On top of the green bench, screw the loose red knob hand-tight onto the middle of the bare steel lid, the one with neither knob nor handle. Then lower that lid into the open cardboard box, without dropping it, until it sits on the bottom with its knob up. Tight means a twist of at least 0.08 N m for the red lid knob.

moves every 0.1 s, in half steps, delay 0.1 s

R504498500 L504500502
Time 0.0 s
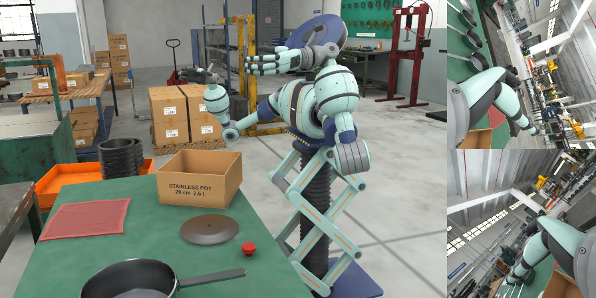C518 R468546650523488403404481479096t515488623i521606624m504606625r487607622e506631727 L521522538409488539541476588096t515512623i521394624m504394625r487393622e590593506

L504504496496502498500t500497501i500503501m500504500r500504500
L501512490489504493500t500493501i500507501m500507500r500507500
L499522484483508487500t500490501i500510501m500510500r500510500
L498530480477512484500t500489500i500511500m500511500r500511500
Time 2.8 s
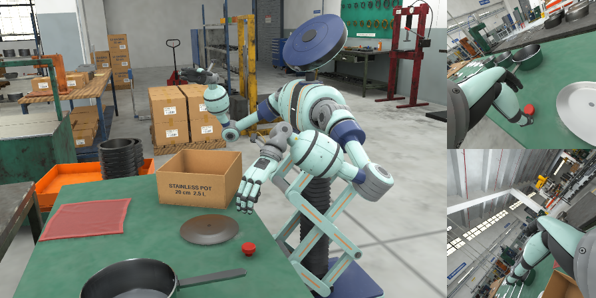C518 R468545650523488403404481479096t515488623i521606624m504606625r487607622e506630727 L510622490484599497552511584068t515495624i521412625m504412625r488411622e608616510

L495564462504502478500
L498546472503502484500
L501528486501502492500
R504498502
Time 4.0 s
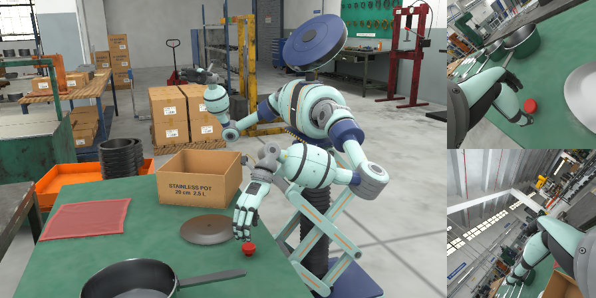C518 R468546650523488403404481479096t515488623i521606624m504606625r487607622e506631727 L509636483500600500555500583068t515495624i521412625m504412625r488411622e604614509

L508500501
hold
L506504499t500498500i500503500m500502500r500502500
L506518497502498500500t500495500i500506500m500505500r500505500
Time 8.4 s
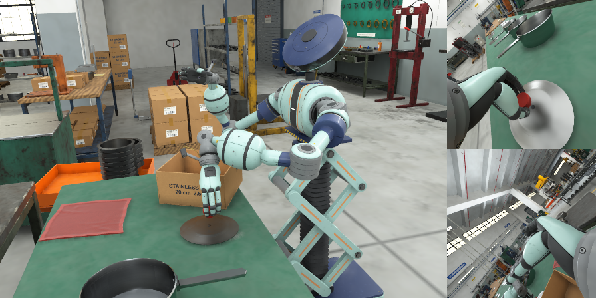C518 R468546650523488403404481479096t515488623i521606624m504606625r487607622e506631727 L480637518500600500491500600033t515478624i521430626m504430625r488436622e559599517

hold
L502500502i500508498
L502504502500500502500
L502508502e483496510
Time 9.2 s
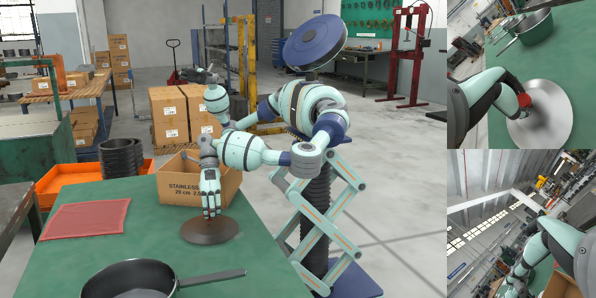C518 R468546650523488403404481479096t515488623i521606624m504606625r487607622e506631727 L480639518500600500491500600033t515479624i521430626m504430625r488436622e559598517

L502510502
L502510500
L502510500
L504510502
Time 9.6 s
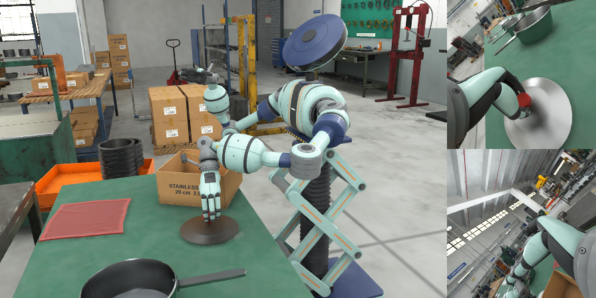C518 R468546650523488403404481479096t515488623i521606624m504606625r487607622e506631727 L480642518500600500491500600033t515479624i521430626m504430625r488436622e559599517

L504508502
L502508502
L504498502t501485497i499510498
R502500500 Lm501505499
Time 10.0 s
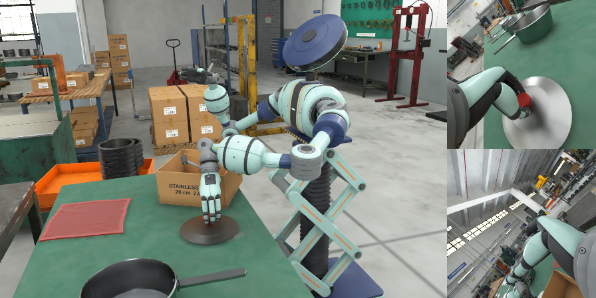C518 R468545650523488403404481479096t515488623i521606624m504606625r487607622e506631727 L480643518499600500491500600033t515478624i521430626m504430625r488436622e559600517

hold
hold
hold
hold
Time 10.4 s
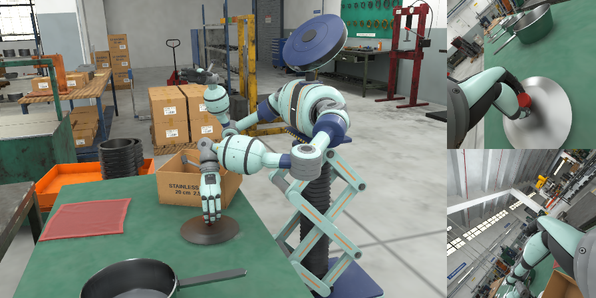C518 R468546650523488403404481479096t515488623i521606624m504606625r487607622e506631727 L480643518500600500491500600033t515478624i521430626m504430626r488436622e559599517

R504498500 L502502500500510500500t501487497i500509498m500504498
L502504500500526500500
L502504502500554500500t501486497
L502504502500582500500t502483496i499510497m500505499
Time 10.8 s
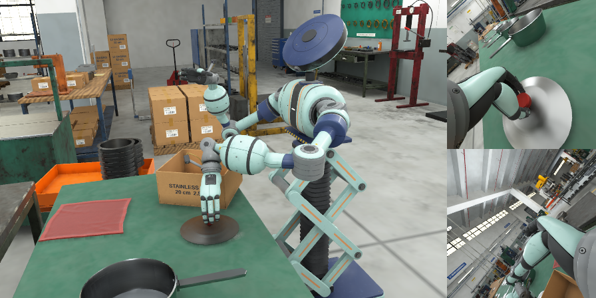C518 R468546650523488403404481479096t515488623i521606624m504606625r487607622e506631727 L480643518500600500505500600033t515479624i521430626m504430625r488436622e561599516

L502504502500598498500t502482496i499511497
L504504504500604500500t502481496i499512497m500506499e564488474
L504504504500606500500t502481495
L504504504500602500500
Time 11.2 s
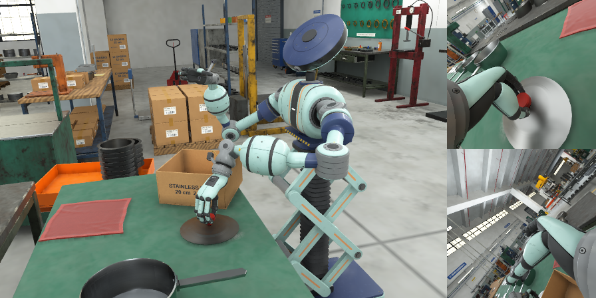C518 R468546650523488403404481479096t515488623i521606624m504606625r487607622e506631727 L480643518500600500570500572033t515478624i521430625m504430625r488436622e577597509

L504504504500592500500e531488491
L504504502502582500500
L504504502502576500500
L504504502500572502500
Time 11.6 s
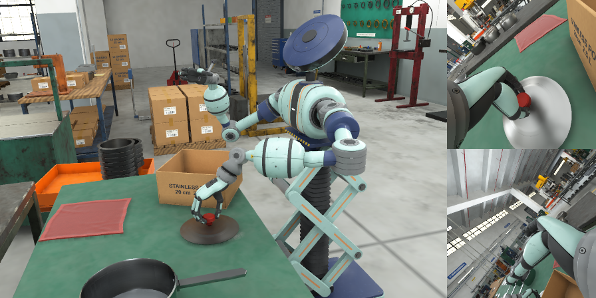C518 R468546650523488403404481479096t515488623i521606624m504606625r487607622e506631727 L480644519501600500599499514033t515478624i521430625m504430625r488436622e588593506

L504504502500570500500
L506504501502570500500
L506506501502572500500
L504506502500574500500e431512516
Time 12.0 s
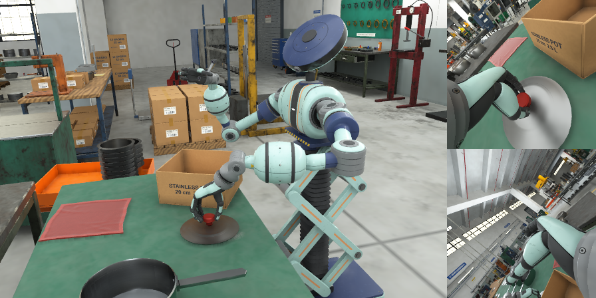C518 R468546650523488403404481479096t515488623i521606624m504606625r487607622e506631727 L481644519500600500593500463033t515478624i521430625m504430625r488436622e587594506

L506506501500578498500
L506506501500586498500
L506506501500596500500
L506506499500602500500
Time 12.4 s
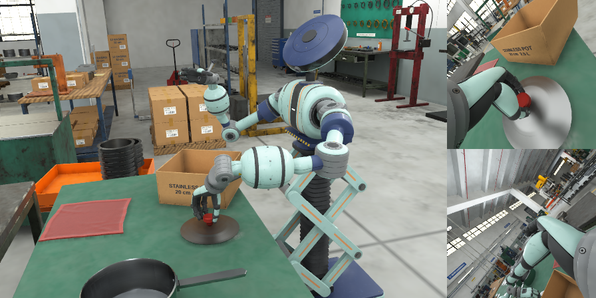C518 R468546650523488403404481479096t515488623i521606624m504606625r487607622e506631727 L481644518500600500562500422033t515478624i521430625m504430625r488436622e576596509

L508506501500604498500t501485497i500510498m501505498
L508506503500590498500t500495499i500504499m500502499
L510506505500572498500t500501500i500499500m500500501
L510506505498544498500m500499500r500499500
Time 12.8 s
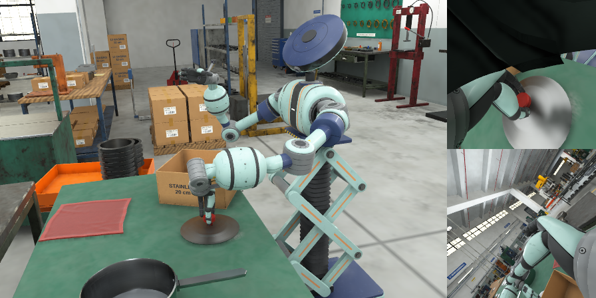C518 R468546650523488403404481479096t515488623i521606624m504606625r487607622e506631727 L481644518500600501489501401034t515479624i521430625m504430625r488436622e554596520

Li500499500m500499500r500498500
L508500505500504500500t500501500i500499500m500499500
Lt500502500i500497500m500497500r500497500
Lt500506500i500493500m500492500r500492500
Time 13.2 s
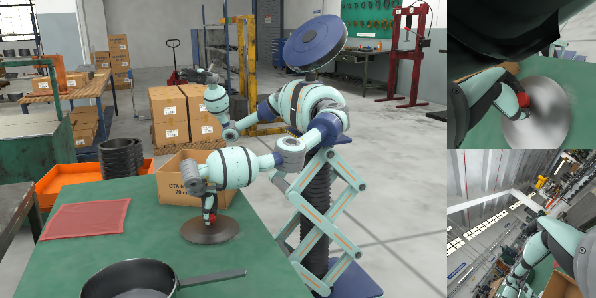C518 R468546649523488403404481479096t515488623i521606624m504606625r487607622e506631727 L481645518501600500475501403037t515480624i521428625m504428626r488434622e548595524

Lt500507500i500493500r500488500
Lt500504500r500489500
hold
L506496505
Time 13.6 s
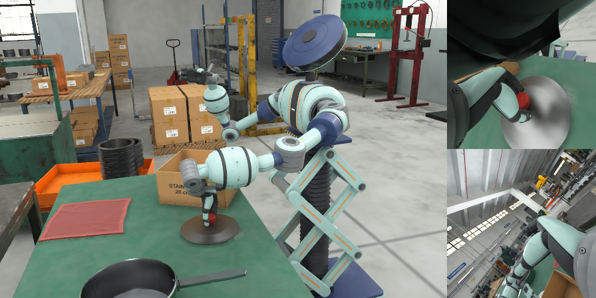C518 R468546649523488403404481479096t515488623i521606624m504606625r487607622e506631727 L481645518501600500475501403050t515486624i521421625m503420625r488422622e548595524

hold
hold
hold
L508494505500486502500e483494510
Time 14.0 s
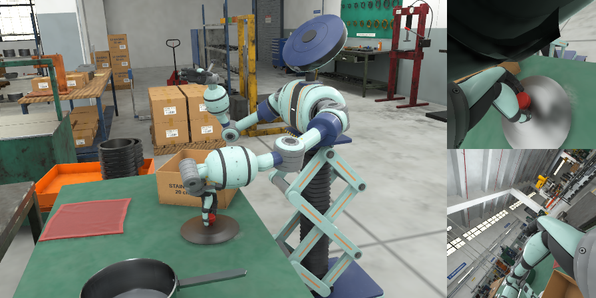C518 R468546650523488403404481479096t515488623i521606624m504606625r487607622e506631727 L481645518501600500475501403050t515486624i521421625m503420625r488421622e548595524

L506490503500468502500
L506492501500442500500
L504498504500418500500
L502498502500404502500
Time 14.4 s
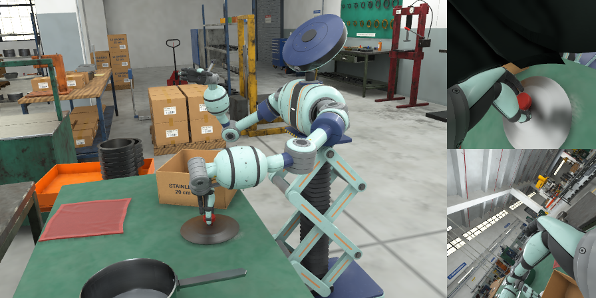C518 R468546650523488403404481479096t515488623i521606624m504606625r487607622e506631727 L481644518501600500507500400050t515486624i521421625m503420625r488421622e555595519

L502498502500398502500e579504463
L502498502500404502500
L502496502502412502500
L502498504502420502500
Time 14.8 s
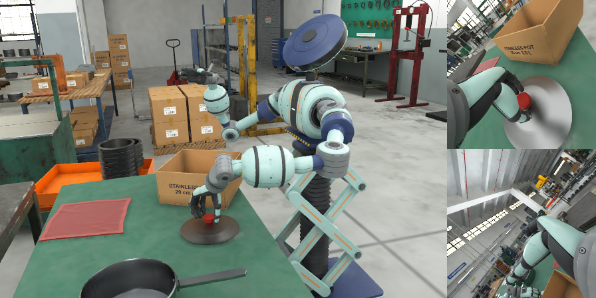C518 R468546649523488403404481479096t515488623i521606624m504606625r487607622e506631727 L481643518500600499571499430050t515486624i521421625m503420625r488421622e577595509

L502500502500426502500
L502498502500430502500
L500496502502430500500
L500498502502432500500
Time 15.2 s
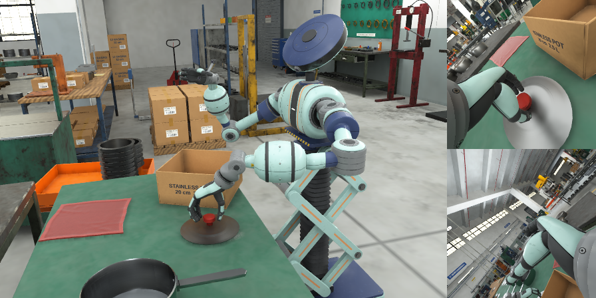C518 R468546649523488403404481479096t515488623i521606624m504606625r487607622e506631727 L480644518500600499597500478050t515486624i521421625m503420625r488421622e587593506

L500498502500432500500
L502498502500430500500
L502498502500424502500
L500498500500420502500
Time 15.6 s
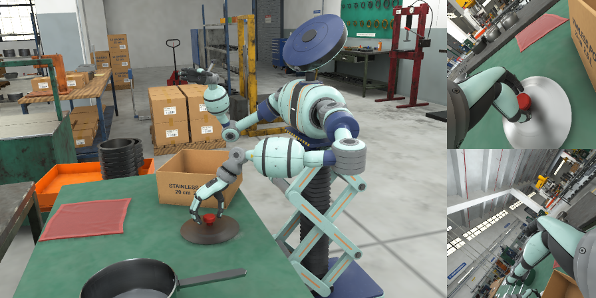C518 R468546649523488403404481479096t515488623i521606624m504606625r487607622e506631727 L480644519501600500596500529051t515486624i521421625m503420625r488421622e588593506

L500498498500412500500
L500500500500404500500e406512528
L500500500500398500500
L500498500500396500500t500498501i500501500m501501500r500501500
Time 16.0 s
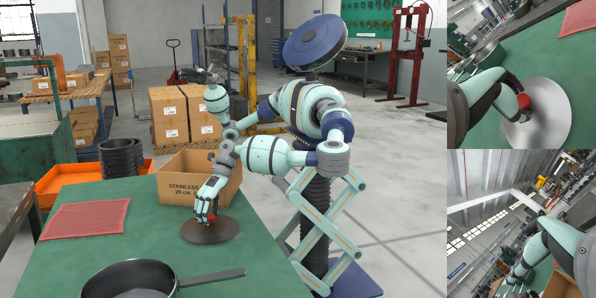C518 R468546649523488403404481479096t515488623i521606624m504606625r487607622e506631727 L480643518500600500556500583051t515486624i521421625m503420625r488421622e577595509

L504500500500410500500t500495501i500505500m501505500r500505500
L504500502500432498500t500491500i500508500m500508500r500508500e421510541
L504500502502456498500t500489500i500510500m500511500r500510500
L504498502500476500500t500497500i500502500m500501500r500505500
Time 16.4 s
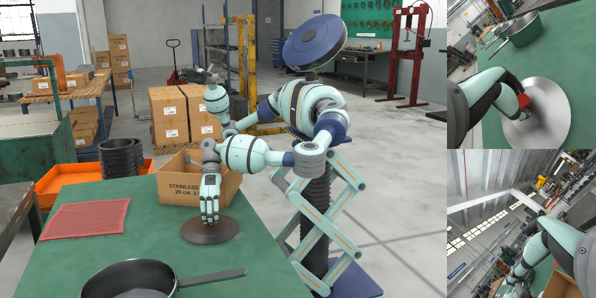C518 R468546649523488403404481479096t515488623i521606624m504606625r487607622e506631727 L480644518500600500499500600039t515480625i521426625m504426625r488426622e562597515

L504498500500496500500t501493498i500503499m500501499r500503500
L502502500500514500500t501485496i500506498m500502498
L504502500500546500500t502481495i500510498m500505498
L504502502500580500500t501483496
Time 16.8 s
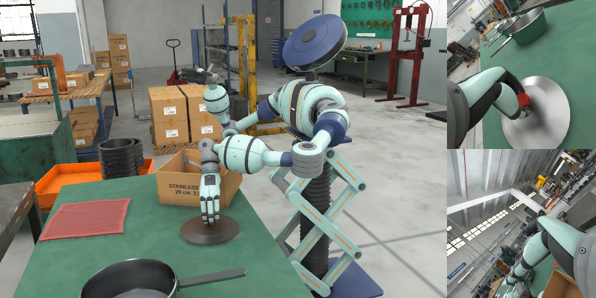C518 R468546650523488403404481479096t515488623i521606624m504606625r487607622e506631727 L480644518500600500502500600033t515476624i521428625m504427625r488431622e560597516

L504502502500598500500t501483496i499511498m500507499r500502500
L504502502500606500500t501483496e568488472
L504504502500602500500
L504504502500596500500
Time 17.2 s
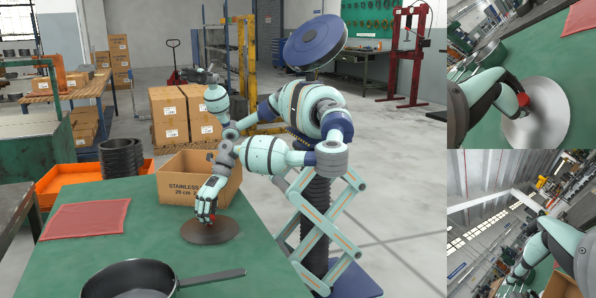C518 R468546650523488403404481479096t515488623i521606624m504606625r487607622e506631727 L480644518500600499568500573033t516476624i521429625m503428625r488432622e576595509

L504504502502588500500e531490491
L502504502502578500500
L502504502502574500500
L502506502502572500500
